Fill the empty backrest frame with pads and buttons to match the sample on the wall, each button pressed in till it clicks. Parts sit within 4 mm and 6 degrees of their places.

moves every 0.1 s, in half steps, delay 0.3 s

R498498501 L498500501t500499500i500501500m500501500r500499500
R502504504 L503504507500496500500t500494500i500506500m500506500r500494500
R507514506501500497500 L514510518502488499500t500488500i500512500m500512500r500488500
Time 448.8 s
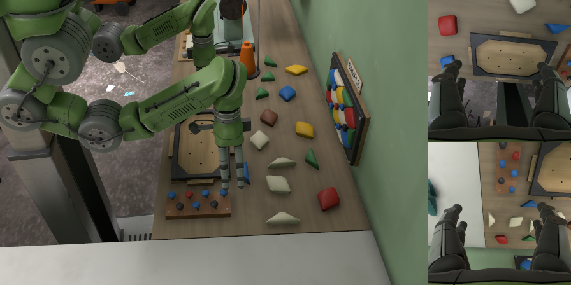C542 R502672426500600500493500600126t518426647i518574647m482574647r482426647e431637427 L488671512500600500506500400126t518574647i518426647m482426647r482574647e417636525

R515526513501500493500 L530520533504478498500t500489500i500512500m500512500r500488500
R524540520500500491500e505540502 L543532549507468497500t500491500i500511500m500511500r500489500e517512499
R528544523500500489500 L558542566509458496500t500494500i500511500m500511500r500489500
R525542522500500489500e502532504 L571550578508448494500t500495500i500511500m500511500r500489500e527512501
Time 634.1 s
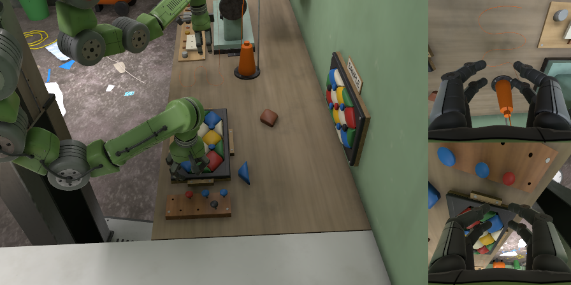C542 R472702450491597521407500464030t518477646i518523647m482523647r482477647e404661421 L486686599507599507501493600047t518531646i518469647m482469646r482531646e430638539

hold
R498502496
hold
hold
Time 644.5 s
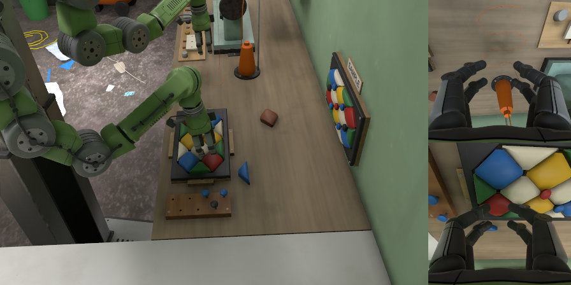C542 R487702472517599501501498600030t518477646i518523646m482523647r482477646e413663432 L486686600507599507501493600047t518531646i518469647m482469646r482531646e430638539

R511500390494568496500
R512500394493566494500
R510502408493558494500
R508502429493544494500
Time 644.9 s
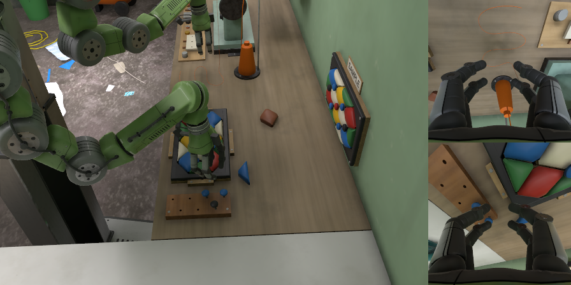C542 R489702448514599491551501586030t518477646i518523646m482523647r482476646e412664427 L486686600507599507501493600047t518531646i518469647m482469646r482531646e430638539

R503504453496530495500
R500506470497518497500
R499504483497510499500
R499502494499504498500
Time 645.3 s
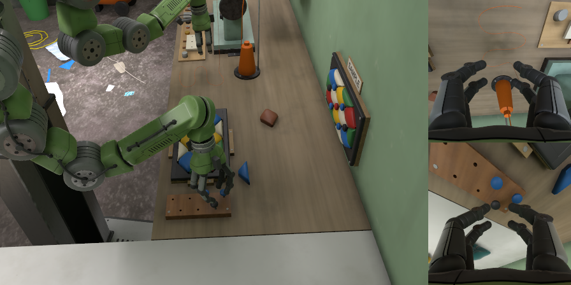C542 R492703428512597481582501557030t518477646i518523646m482523647r482476646e412665423 L486686600507599507501492600047t518531646i518469647m482469646r482531646e430638539

R499502498
hold
hold
R497508499
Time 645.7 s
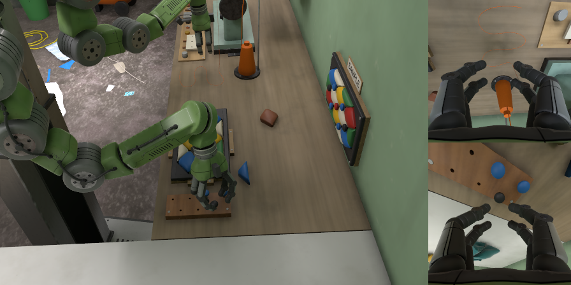C542 R492704424512597479587500549030t518477646i518523646m482523647r482476646e412665423 L486686600507599507501492600047t518531646i518469647m482469646r482531646e430638539

R496520502
R496526502
R498524501t500502500i500498500m500497500r500502500
R497520499t500504500i500496500m500495500r500508500
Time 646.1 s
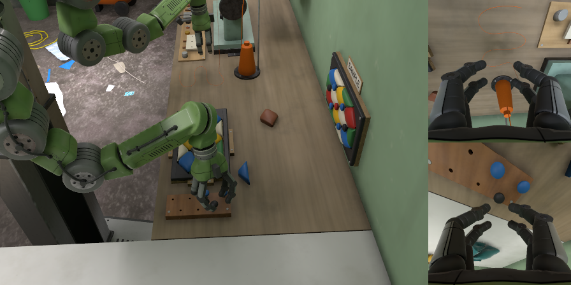C542 R492705424512597479587500550030t518477646i518523646m482523647r482476646e412665423 L486686600507599507501492600047t518531646i518469647m482469646r482531646e430638539

R497514499t500504500m500495500r500509500
R497508499t500504500i500496500m500494499r500504500
Rt500504500i500496500m500495500r500504500
R499500498t500504500i500496500
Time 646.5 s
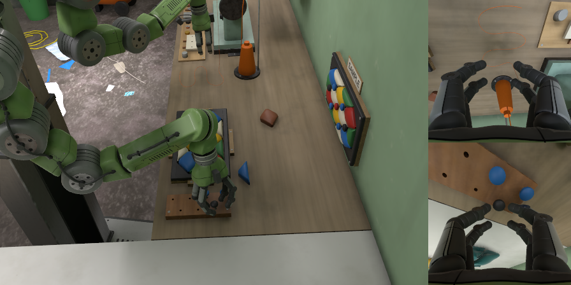C542 R492710424512597479587500550027t518479646i518522646m482521647r482478646e411666422 L486686600507599507501492600047t518531646i518469647m482469646r482531646e430638539

Rt500501500i500499500m500499500r500501500
Rt500504499i500493498m500495498r500505498
Rt500507497i500488496m500490496r500510496
R497498499t500508496i500487495m500489495r500511495
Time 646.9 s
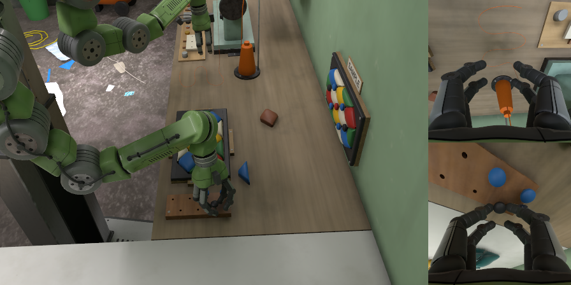C542 R492711424512597479587500550020t518483647i518519647m482515647r482485646e410667422 L486686600507599507501492600047t518531646i518469647m482469646r482531646e430638539

R497488499t500510496i500486495m500490496r500510496
R497476499m500495498r500506498
R496456502500498500500
R497438508501492502500r500504499
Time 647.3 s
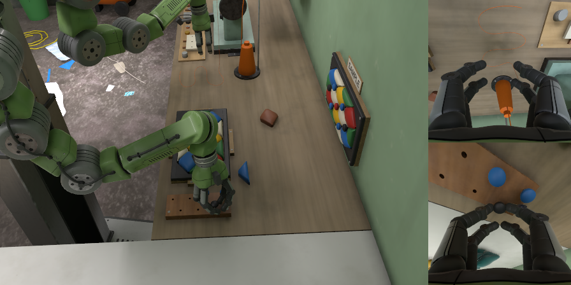C542 R492711424512597479587500550018t518483646i518517646m482507643r482493643e410667422 L486686600507599507501492600047t518531646i518469647m482469646r482531646e430638539

R493438529502470505500
R490448552503448507500
R489468564505438507500
R487488565505434507500
